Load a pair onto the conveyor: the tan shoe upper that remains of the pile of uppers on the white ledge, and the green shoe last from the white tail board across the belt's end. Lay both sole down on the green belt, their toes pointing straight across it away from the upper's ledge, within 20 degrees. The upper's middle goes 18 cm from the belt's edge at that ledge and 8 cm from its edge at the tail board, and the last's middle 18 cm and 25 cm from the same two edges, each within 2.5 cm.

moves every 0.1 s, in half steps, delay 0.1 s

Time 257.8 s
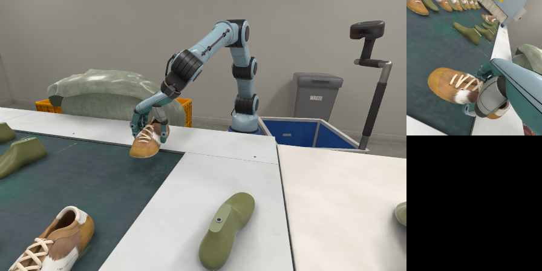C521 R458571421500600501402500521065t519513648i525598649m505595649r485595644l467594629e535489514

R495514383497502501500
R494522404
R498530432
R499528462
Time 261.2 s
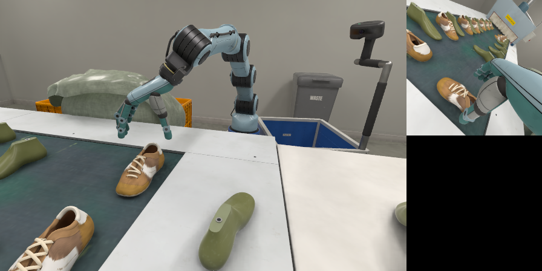C521 R464555395495600505401496489111t518491648i525620649m505620649r485621645l467618625e537497502

R558500457506428510500m500501500l499503499
R559500458503428511500
R558500460503430511500
R558502460500430512500
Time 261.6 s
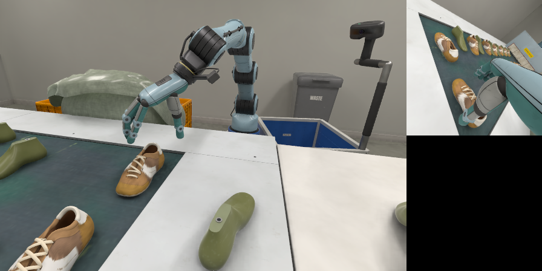C521 R474555388487599505414491449113t518490648i525622649m505621649r485622645l467620624e542491507

R558500460500428512500
R557502462498428511500
R557502462497428512500
R557502462496430511500
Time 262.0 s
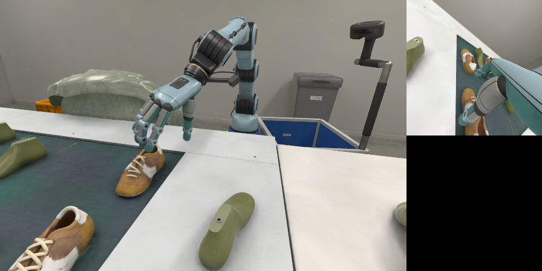C521 R483555380478598499444487418113t518490648i525621649m505621649r485622645l467621624e544488511

R556502464494430510500
R551502465493434508500
R547500467491438507500
R544502468491440507500
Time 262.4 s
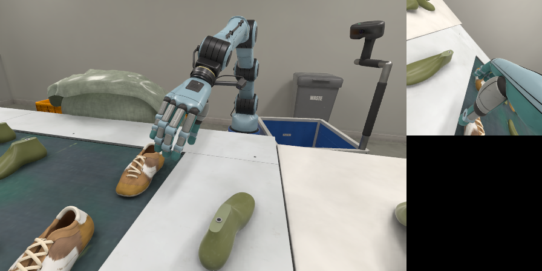C521 R492555373474596487482483403113t518490648i525621649m505621649r485622645l467621624e543486512

R543502470491442507500
R542502469491440504500
R545502466491436504500
R547502463489432503500
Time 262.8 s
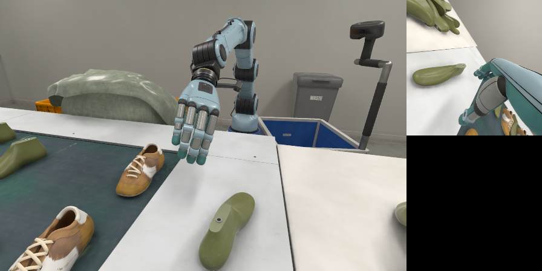C521 R500555367477594475518479404113t518490648i525621649m505621649r485622645l467621624e541489510

R551500460486430504500e470542461
R551502460486430501500
R549502459487430499500
R547504460488432497500
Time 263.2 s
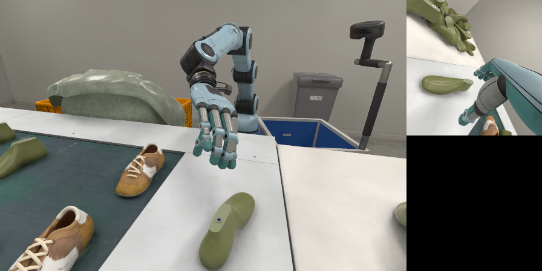C521 R509555360487591461555474421113t518490648i525621649m505621649r485622645l467621624e536497503

R545508459488434497500
R540512463489438496500
R530520469490450497500
R520522477495466497500
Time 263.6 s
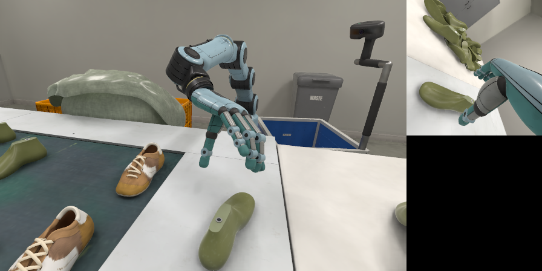C521 R517556353503588453580470449113t518490648i525621649m505621649r485622645l467621624e529514491

R511516486498482496500
hold
hold
hold
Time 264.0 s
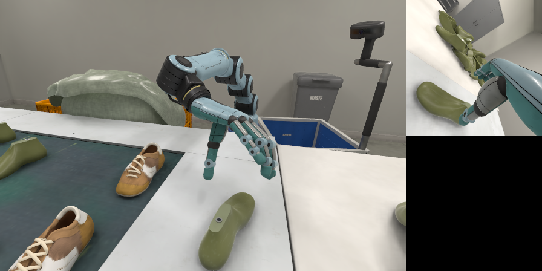C521 R519558350510587452585468459113t518490648i525621649m505621649r485622645l467621624e528522487

R498514499500500500500t500502501r500499500l500502499
R496530495t500506500i500496500m500497500r500496500l500499500
R493554491t500509500i500493500m500493500r500492500l500496502
R491568488t500510500i500491500m500490500r500490500l500493503
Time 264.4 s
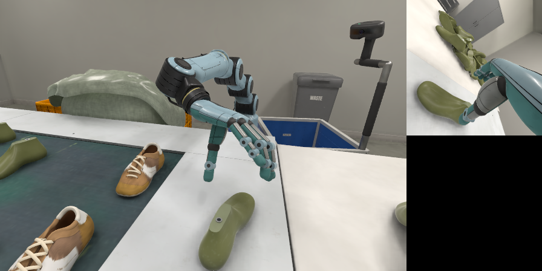C521 R519561350510587452585468459106t518495648i525618650m505620649r485619645l467621624e527524486

R492576486t500510500i500490500m500489500r500489500l500495503
R492578486t500505500i500491500m500490500r500495500l500496502
R494568487t500504500i500496500m500495500r500495500l500495502
R494558490t500500499i500501500m499500500r500497500l500493503
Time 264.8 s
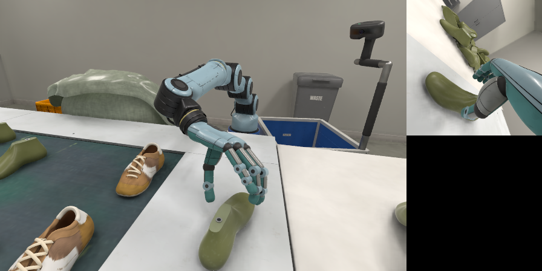C521 R518574347510587452585468459084t518505648i525606650m505607649r485609645l467614627e526530483

R496544491t500506500i500499500m500499500
R497532494t500501500i500500499
R498520496t500503501i500500499m500499500
Rt500498500i500499500m500499500
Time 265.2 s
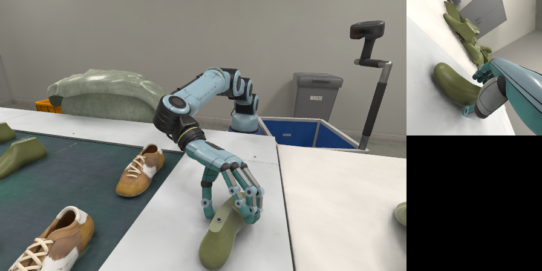C521 R517582346510587452585468459080t518508648i525606649m505605649r485606645l467608629e525534482

hold
hold
Rt500502500i500496500m500497500r500496500l500497501
Rt500504500i500495500m500495500r500495500l500495501
Ri500495500m500495500r500495500
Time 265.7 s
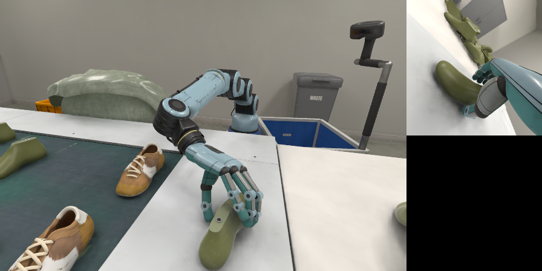C521 R517582346510587452585468459075t517509648i525602649m505602649r485603645l467605630e525534482

Rt500504500i500495500m500495500r500495500l500497500
Rt500504500i500495500m500495500r500495500l500497499
Rt500504500i500495500m500495500r500495500l500497499
Rt500499500i500495500m500495500r500495500l500496500
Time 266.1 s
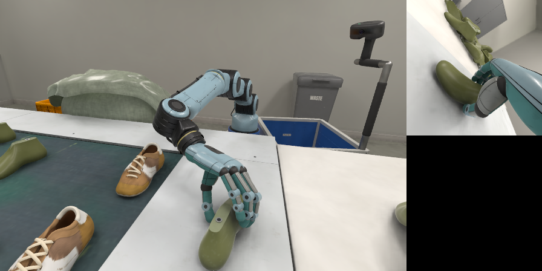C521 R517583346510587452585468459066t517513648i525596649m505596649r485597645l467600630e525534482

Ri500495500m500494500r500495500l500494500
Ri500495500m500494500r500495500l500494500
Ri500495500m500494500r500495500l500495500
Ri500495500m500494500r500495500l500495500
